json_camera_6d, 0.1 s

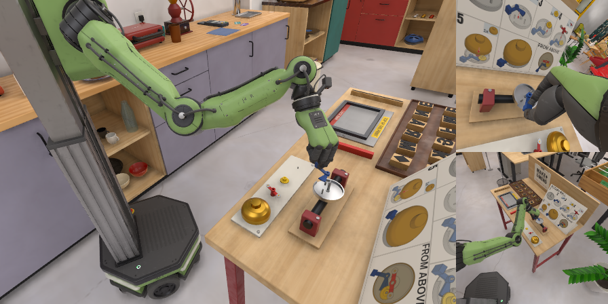R 225 26 652, 5 79 61, 32 57 -76, 1, tips 15 35 124, 16 57 125, 6 44 63, -10 42 56. Base. Camera 1416, -5 -79 -61
{"arm": {"position": [0.225, 0.026, 0.652], "rotation": [0.945, -0.237, 0.225, 0.323, 0.568, -0.757], "gripper": 0.001, "thumb": [0.015, 0.035, 0.124], "index": [0.016, 0.057, 0.125], "middle": [0.006, 0.044, 0.063], "ring": [-0.010, 0.042, 0.056]}, "base": [0.000, 0.000, 0.000]}

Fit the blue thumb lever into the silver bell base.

{"arm": {"position": [0.227, 0.037, 0.661], "rotation": [0.942, -0.242, 0.232, 0.331, 0.566, -0.755], "gripper": 0.000, "thumb": [0.016, 0.048, 0.120], "index": [0.018, 0.044, 0.120], "middle": [0.006, 0.044, 0.063], "ring": [-0.010, 0.042, 0.057]}, "base": [0.000, 0.000, 0.000]}
